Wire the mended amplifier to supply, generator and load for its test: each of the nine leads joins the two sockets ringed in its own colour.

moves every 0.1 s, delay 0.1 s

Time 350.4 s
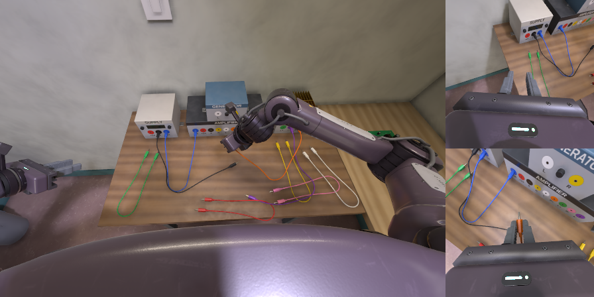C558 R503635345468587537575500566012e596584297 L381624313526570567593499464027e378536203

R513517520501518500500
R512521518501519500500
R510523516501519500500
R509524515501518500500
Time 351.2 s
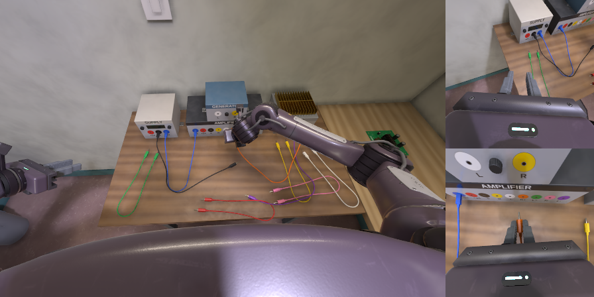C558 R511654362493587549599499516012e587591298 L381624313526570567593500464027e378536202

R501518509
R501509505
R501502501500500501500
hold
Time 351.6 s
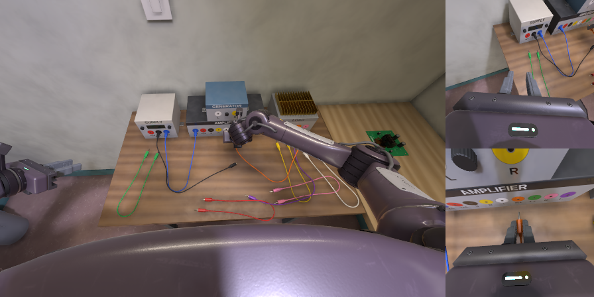C558 R511662366497587550600499507012e584593298 L381624313526570567593499464027e378536202

hold
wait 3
R500498499
hold
hold
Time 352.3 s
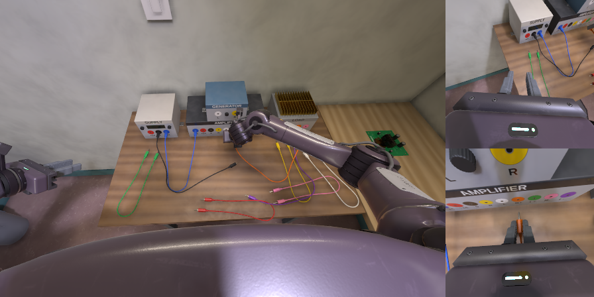C558 R511661366497587550600500506012e584593298 L381624313526570567593500464027e378536202

hold
R501500507e496495506
R502500514499499500500
R501499513
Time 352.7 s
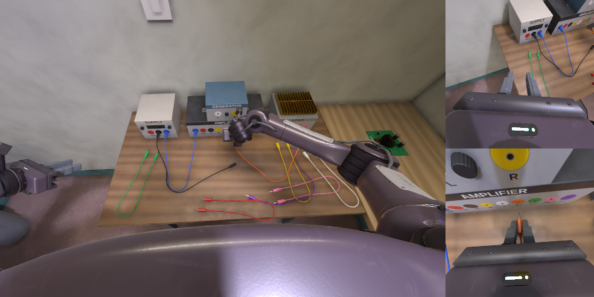C558 R511661369497587550600500506012e583592299 L381624313526570567593500464027e378536202

R501499510
R500499507
R501499507
R501499506
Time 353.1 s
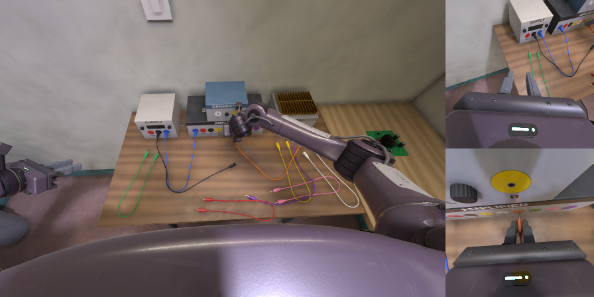C558 R511661373497587549600500507012e581591301 L381624313526570567593500464027e378536202

R501499506
hold
hold
hold
R501499505
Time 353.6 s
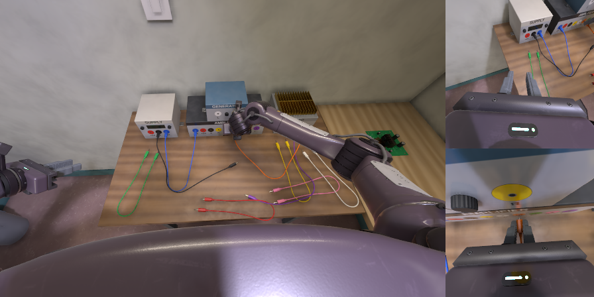C558 R511661375497588548600500508012e580591302 L381624313526570567593500464027e378536203

R501498508502500500500
R501498510
R501497511503501501500
R502496513
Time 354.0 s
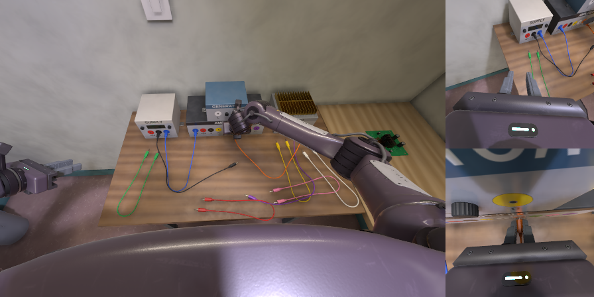C558 R511661377497587549600499508012e579590303 L381624313526570567593500464027e377536203

R502495515
R502495513
R502495511
R502497507
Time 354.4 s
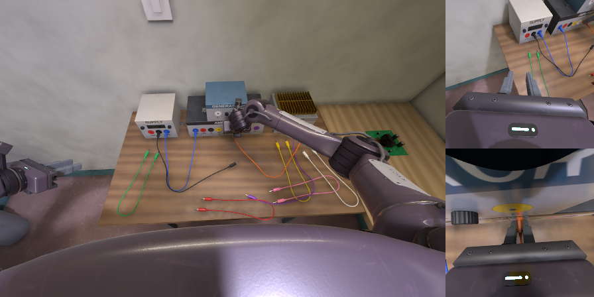C557 R511662379496587548600500508012e578590304 L381624314526570567593500464027e377536204

R501498503502501500500
R501499500501501500500
R501499498500500500500
R501500498
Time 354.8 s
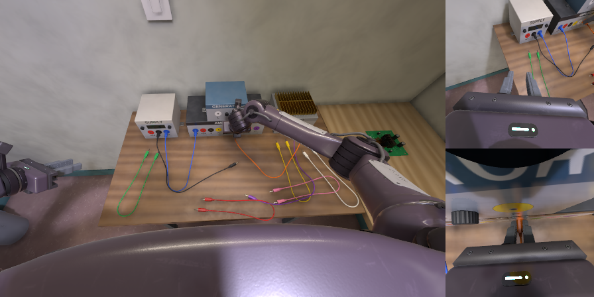C558 R511662378497587549600499507012e578590303 L381624313526570567593499464027e377536203

hold
hold
hold
R501500498500500500512
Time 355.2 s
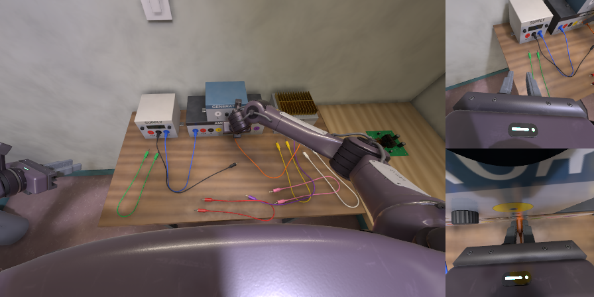C558 R511661377497587549600499507012e579590302 L381624313526570567593499464027e378536202

hold
hold
hold
hold
hold
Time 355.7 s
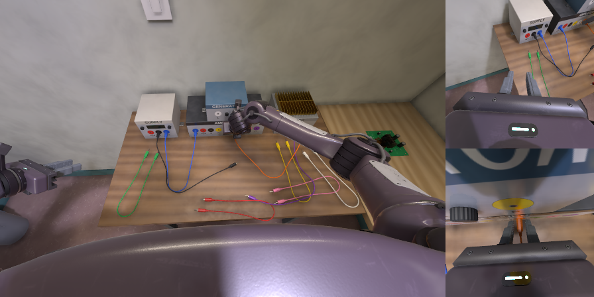C558 R511662377497587549600499508024e579591302 L381624313526570567593500464027e378536202

R500497499 L503499500
R501489494 L511501501500501500500
R503481489 L522503503499503501500
R510474482e515495497 L535506504498504501500
R518470478501498501500 L544508506498506501500
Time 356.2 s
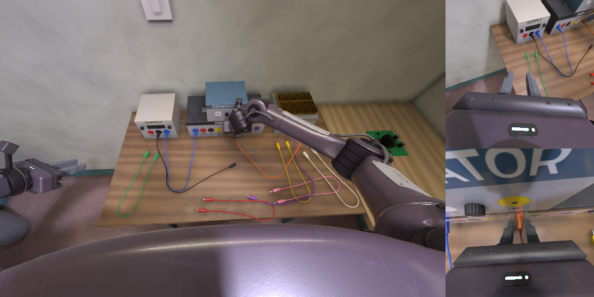C558 R511657375497587549600499508024e581591301 L385625314527570566592500462027e377536203

R529472477502496501500 L550509507498507501500
R538478476503495500500 L553509508497507502500
R544483477504494500500 L554509508497508502500
R546487478504494501500 L554510508497508502500
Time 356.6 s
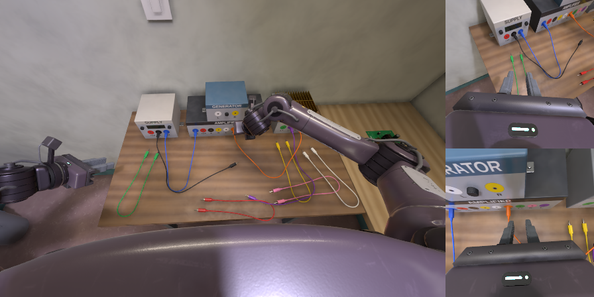C558 R522646365494586551599500512024e596587295 L406630318532573560588500453027e373539212

R546488479504494501500 L553510508497507502500
R546488479504494501500 L553510508498507502500
R546488479504494501500 L553509508498508502500
R546488479504494501500 L553509507497508502500
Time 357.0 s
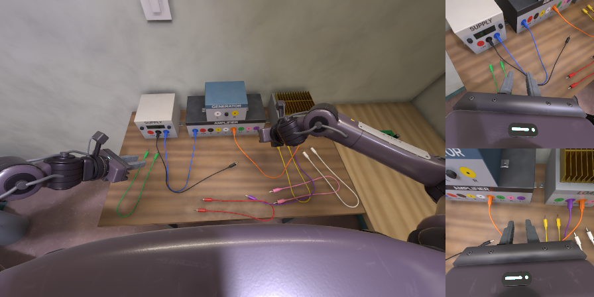C558 R542640356488582556598500522024e617576277 L429634323536577553582500443027e368548228

R546488478504494501500 L552510508497508502500
R546488479504494501500 L552510508498508502500e510524553
R546488479504494501500 L552510508498507502500e514521554
R546488479504494501500 L552510508498507502500e520521554
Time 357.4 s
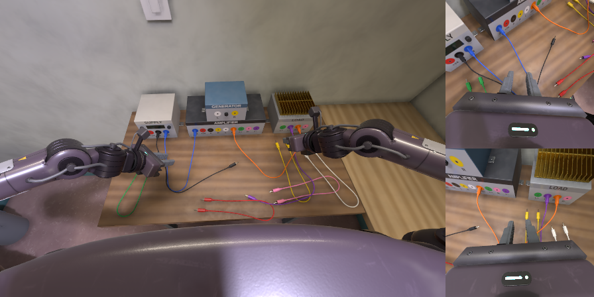C558 R563635348481578559595500531024e629555257 L452639327540580545575500433027e370559250

R545488479504494502500e498453465 L551510507498508502500e526521552
R545488478504494502500e494459468 L551510508498508502500e531519550
R545487479504494502500 L551510508498507502500e536517548
R543488479503494501500 L552510508498507503500
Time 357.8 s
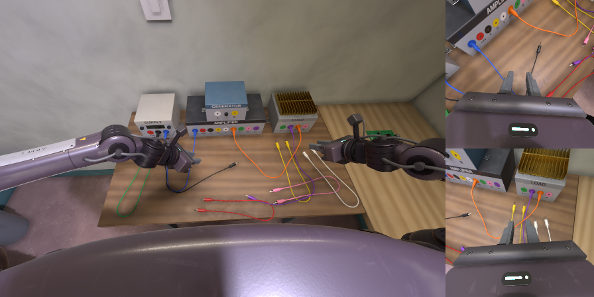C558 R583630339474574562592500540024e629533241 L475644331543583537566500425027e380568273

R537490481503495501500 L551511507498508503500
R532491484503496502500 L549513507499508502500
R525492487502497501500 L541520506499507502500
R518494490501497500500 L530525504499506502500e535511518
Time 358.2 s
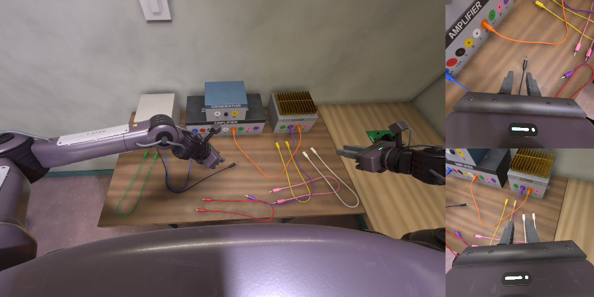C558 R600625331467571563588500547024e624522232 L498650336543585530557500418027e398575291

R509496495 L516527501499504501500e523509509
R502498498 L505524500500502500500
L500514499500501500500
hold
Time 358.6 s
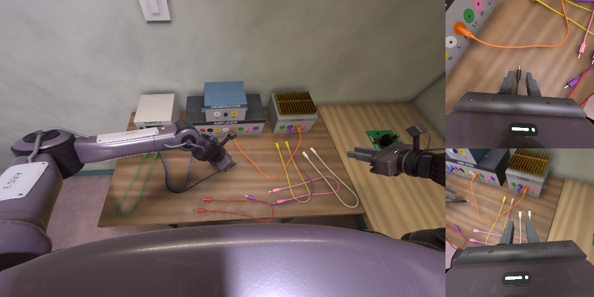C558 R605624329465570562587500549024e623521231 L507661337543587525552500414027e408580295

L499499499
hold
hold
hold
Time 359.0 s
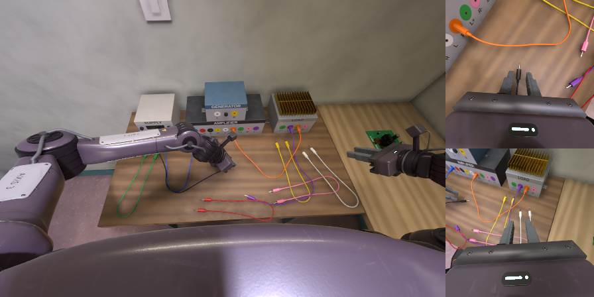C558 R605624329465570562587500549024e623521231 L507663337543587525551500414027e409580295

R498499499 L498499499
R497499499 L497499499
hold
hold
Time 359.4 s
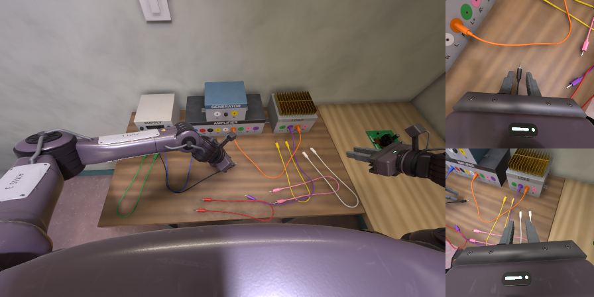C558 R605624329465570562587500549024e623521231 L506663337543587525551500414027e408580295

hold
L501507500
L503514501500501500500
L502517501500502500500
L501516501
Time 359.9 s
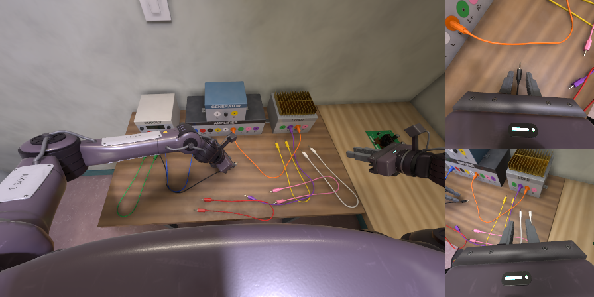C558 R605624329465570562587500549024e623521231 L507666338543587525551500414027e410581295

L500513499
L500510499
L499505500
L499501499
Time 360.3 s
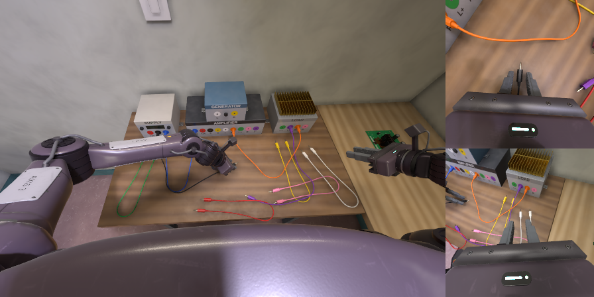C558 R605624329465570562587500549024e623521231 L508672338543587524550500413027e412584295

hold
L499499499500500500473
hold
hold
hold
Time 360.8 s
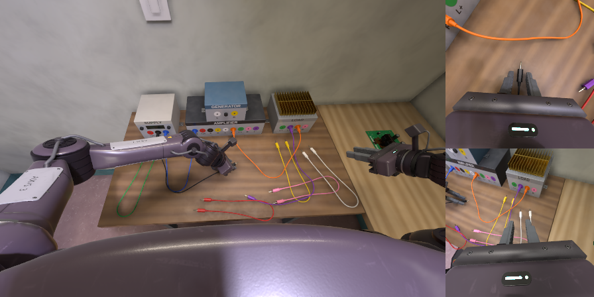C558 R605624329465570562587500549024e623521231 L508672338543587524550500413020e412584294

hold
hold
L499498499
L499491499
L498482499
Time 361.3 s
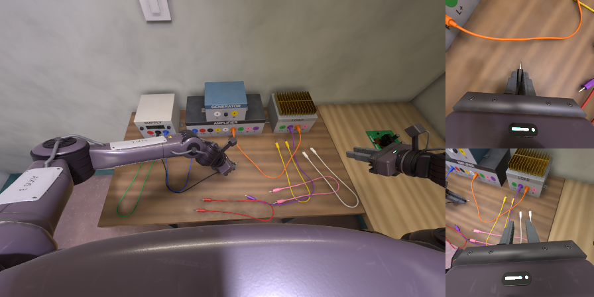C558 R605624329465570562587500549024e623521231 L508672338543587524550500413012e412584295

L496473499500497500500e493489503
L496468499500494500500e492487503
L495470501500489500500e494491502
L493475502500484500500e496495501
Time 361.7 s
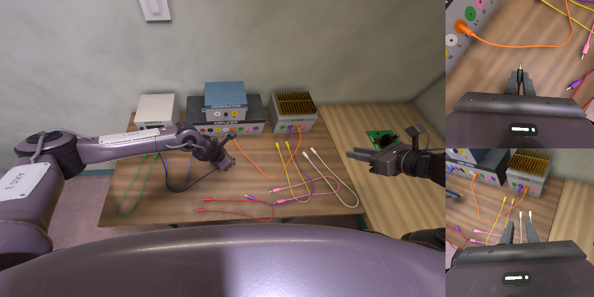C558 R605624329465570562587500549024e623521231 L506660338541587527556500417012e409580295

L492477505500483500500e498496501
L490479508500483500500e499496501
L486483511500482500500e499497501
L484487513500482500500e499499501
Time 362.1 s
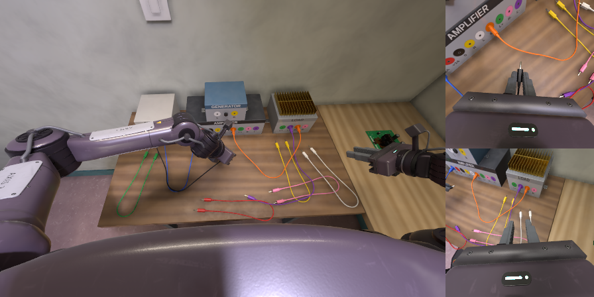C558 R605624329465570562587500549024e623521231 L503650341533587537575499434012e407578295

L482491514500483500500e500499501
L481496515500483500500e502500501
L481499517500483500500e503501501
L482502517500483500500
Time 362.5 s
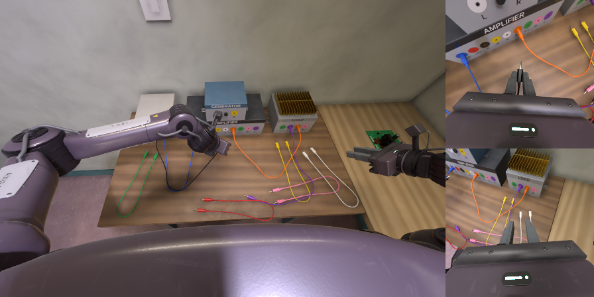C558 R605624329465570562587500549024e623521231 L496647347523587544589499454012e407577295

L483505516500483500500
L484508516501483500500
L486510516501483501500
L488513515500483500500
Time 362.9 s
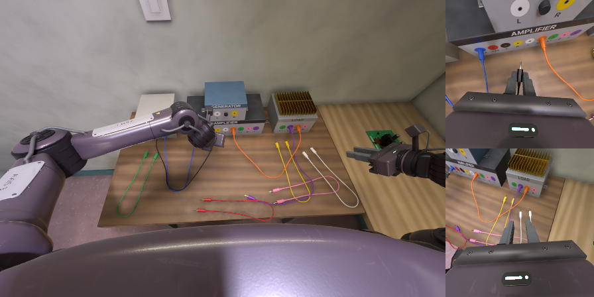C558 R605624329465570562587500549024e623521231 L487650356509587549598500482012e409579295

L491516515500483500500
L493518514500485500500e518507505
L496518511500491500500e514504504
L498516509
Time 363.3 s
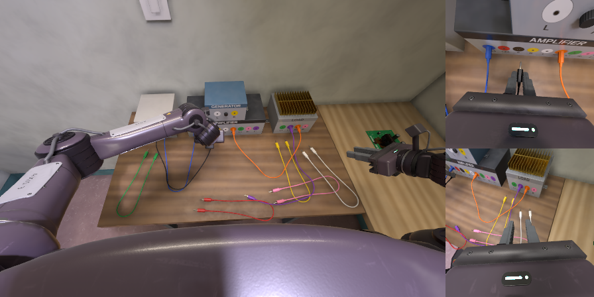C558 R605624329465570562587500549024e623520231 L484658362497587549600500505012e415583297

L498509503
L499502500
hold
hold
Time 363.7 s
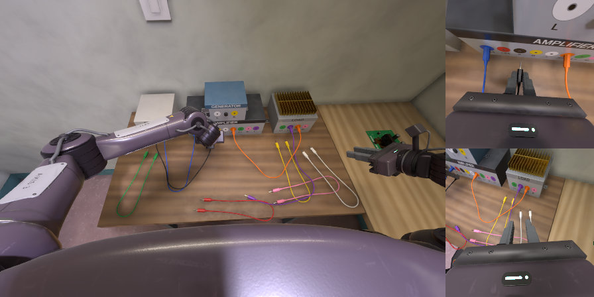C558 R605624329465570562587500549024e623520231 L483662364497587550600500506012e417584297

hold
hold
hold
L500499498
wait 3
L497500505499499500500
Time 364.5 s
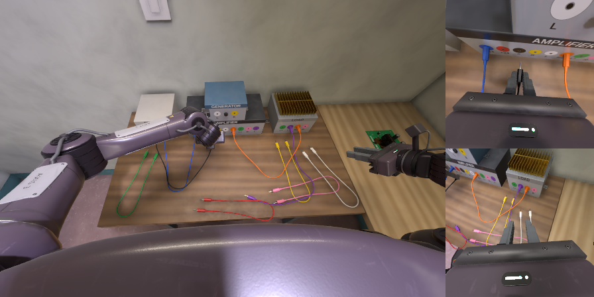C558 R605624329465570562587500549024e623521231 L484661364497587550600500506012e417584297

L495500511498498500500
L496500512
L498500509
L499499507
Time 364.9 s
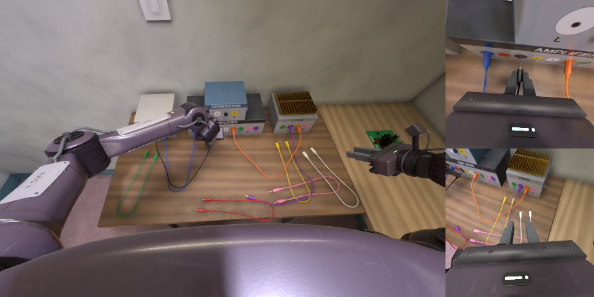C558 R605624329465570562587500549024e623521231 L483662368496588548600500508012e419583298

L499499507
L498499506
L499499507
L500499505
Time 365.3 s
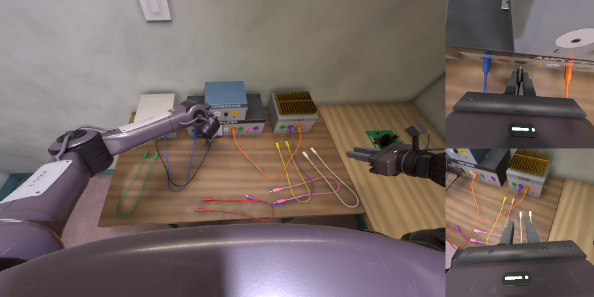C558 R605624329465570562587500549024e623521231 L482662371496588548600500508012e421583299

hold
hold
L500499501
L500499502
L499499504
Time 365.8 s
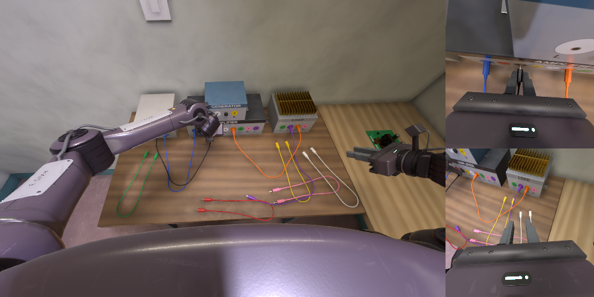C558 R605624329465570562587500549024e623521231 L482662372496588547600500508012e421583299

L499498507502500499500
L498497510
L497497512503499500500
L497496514504499500500
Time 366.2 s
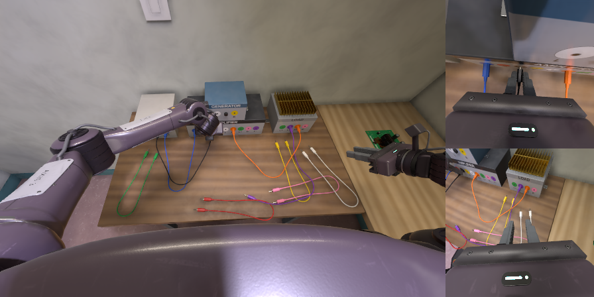C558 R605624329465570562587500549024e623521232 L482662374496588547600500507012e422583300

L497496516
L496496516
hold
L498498507503499500500e500496502
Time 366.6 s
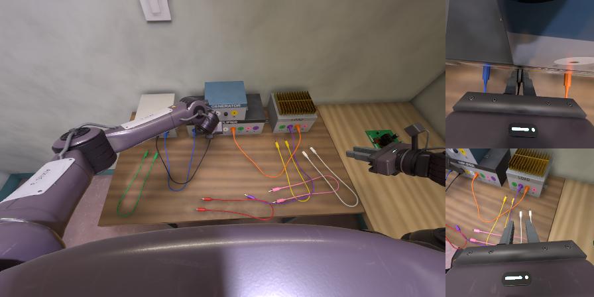C558 R605624330465570562587500549024e623521232 L482662376496588547600500507012e423583301

L499499503502499500500
L500500500
L500501498501500499500
L500501497500500499500
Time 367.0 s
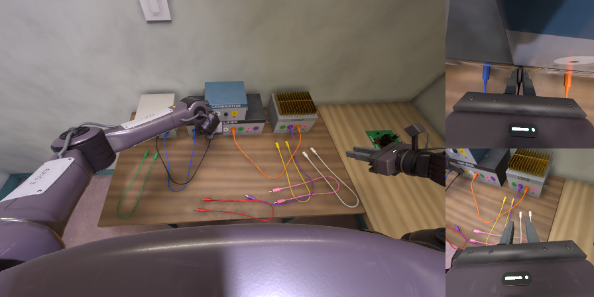C558 R605624329465570562587500549024e623521231 L482662375496588548600500508012e422582300

hold
hold
L500501498500500500512
hold
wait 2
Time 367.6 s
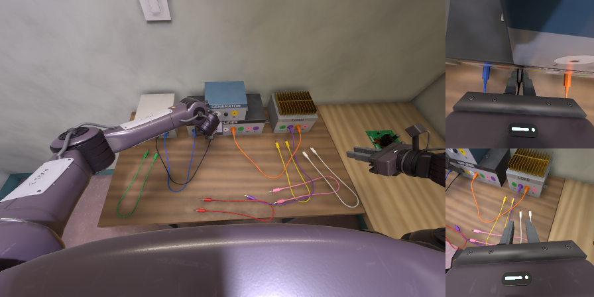C558 R605624329465570562587500549024e623521231 L482662375496588548600500508012e422582300

hold
L499499498
R497499498 L499497497
R489501496500498500500 L499490494
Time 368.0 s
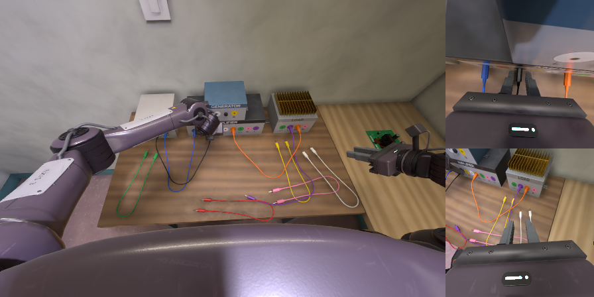C558 R605624329465570562587500549024e623520230 L482662374496588548600500508024e422582300

R479504495500496500500 L498481489
R467506492499494499500 L492473482500501500500
R459507490498491498500 L483470477501502500500e474492494
R453508489497489498500 L472473474502503500500e463490488
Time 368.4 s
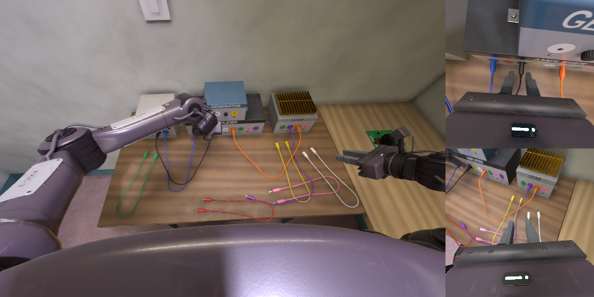C558 R594627326461571559583500555024e623521231 L480653368497588548600500507024e417581298

R449510488497489498500 L462479474503505500500e455490480
R448510488498489498500 L457485475504505500500e451489473
R449510488498488498500 L455488475504505500500
R451510488498488498500 L454489476503506500500
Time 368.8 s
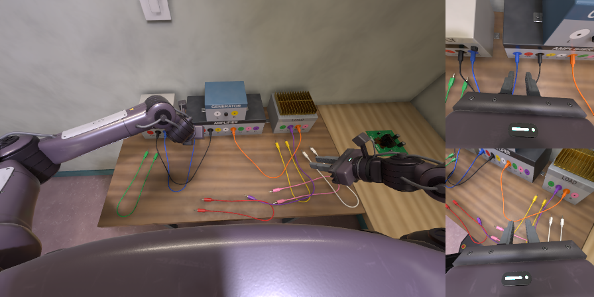C558 R572631321454574549573500569024e626525236 L464644357500585553600500500024e398576290

R451510488498488498500 L454489476503506500500
R450510488498488498500 L455489477504506499500
R450510488498489497500 L455490477504506499500
R450510488498489497500 L455489476504505500500
